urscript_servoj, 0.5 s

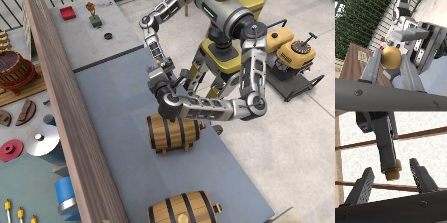R joints 65 1 -97 82 -94 -70 1, 443 165 1181, 37 45 81, -93 13 35, 60. L joints 71 54 -53 81 -28 87 40, 449 179 1192, -22 -96 -20, -29 26 -92, 31. Torso joints 445. Base. Camera 626 641 1708, -21 -46 -86, -89 45 -1
servoj([1.1388, 0.0197, -1.6910, 1.4247, -1.6389, -1.2263, 0.0236]) # right
rq_move(117) # right
servoj([1.2361, 0.9497, -0.9303, 1.4087, -0.4942, 1.5120, 0.6920]) # left
rq_move(183) # left
set_torso([0.445])
set_base([0.000, 0.000, 0.0000])

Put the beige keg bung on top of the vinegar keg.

servoj([1.0833, 0.0670, -1.7317, 1.4621, -1.6936, -1.2768, 0.0201]) # right
servoj([1.3158, 0.9520, -0.9541, 1.3358, -0.5740, 1.6182, 0.7146]) # left
rq_move(255) # left
